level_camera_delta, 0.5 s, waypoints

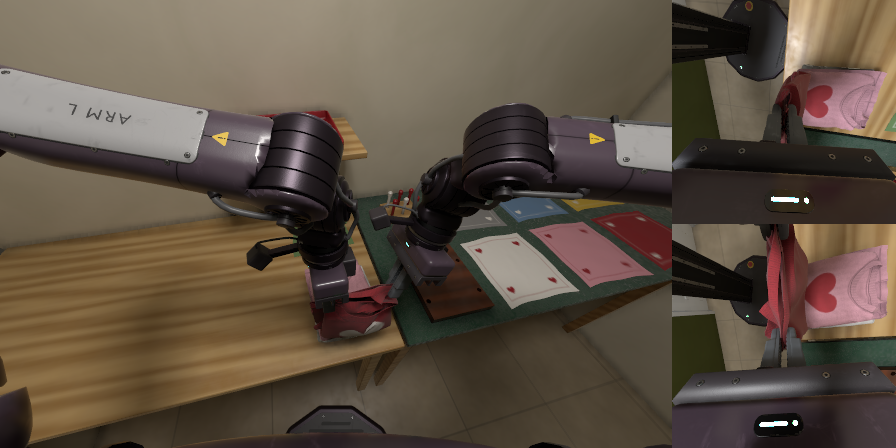R 106 377 207, -26 95 -19, -21 14 97, 7. L -14 380 181, 3 99 -13, -21 14 97, 6. Base. Head 0 45. Camera 642, 0 71 70, 100 0 0

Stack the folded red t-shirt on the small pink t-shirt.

R498524505496498499499 L499524503497498499499 B500500500
